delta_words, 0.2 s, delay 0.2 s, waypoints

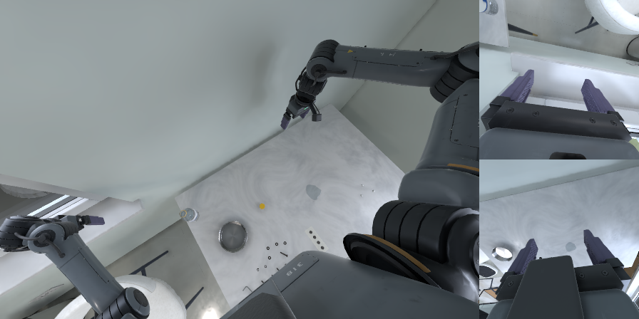R 233 619 424, 0 100 0, 84 0 55, 94. L -577 687 -16, 0 100 0, -84 0 -55, 94. Base. Head -33 69. Camera 993, 0 93 36, 100 0 0

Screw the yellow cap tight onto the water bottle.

R left 2 down 6 near 7 ccw 3 close 24 L right 11 down 1
